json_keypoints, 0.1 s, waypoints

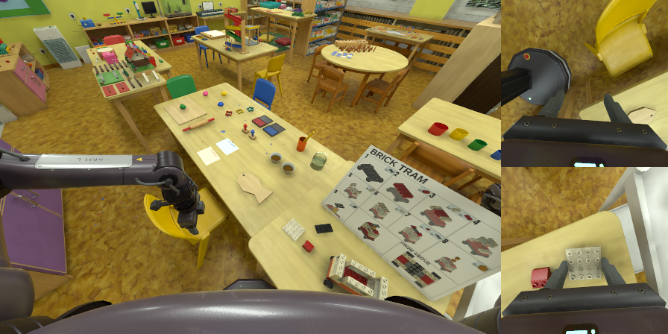R 338 -745 15, 3 -10 -99, -93 -36 0, 63. L 379 192 68, -1 0 -100, 100 6 -1, 76. Base. Head -1 50. Camera 132 -4 669, 64 -1 -77, -1 -100 0
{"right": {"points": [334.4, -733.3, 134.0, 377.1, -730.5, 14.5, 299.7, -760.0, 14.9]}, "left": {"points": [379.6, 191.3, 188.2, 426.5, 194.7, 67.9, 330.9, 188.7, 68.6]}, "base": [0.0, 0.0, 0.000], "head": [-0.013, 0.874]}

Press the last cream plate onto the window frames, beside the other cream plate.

{"right": {"points": [334.9, -732.7, 184.0, 372.6, -732.2, 64.3, 304.2, -758.3, 65.1]}, "left": {"points": [379.7, 191.6, 188.1, 427.1, 195.0, 67.8, 330.5, 188.8, 68.5]}, "base": [-0.1, 0.0, 0.001], "head": [-0.008, 0.875]}
